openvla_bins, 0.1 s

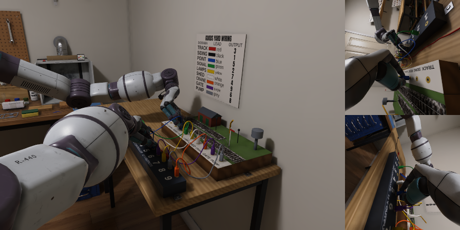R -75 101 844, 60 57 56, -27 -52 81, 0, tips 18 48 152, 26 72 155, 9 56 79. L 35 34 997, 53 83 -18, 48 -12 87, 0, tips 19 -48 152, 24 -73 155, 9 -56 79. Base. Camera 445, 1 -94 -33

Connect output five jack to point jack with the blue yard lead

128 129 129 128 128 128 0 128 128 128 128 128 128 128 128 128 129 129 128 128 128 128 1 128 128 128 128 128 128 128 128 128 128 128 128
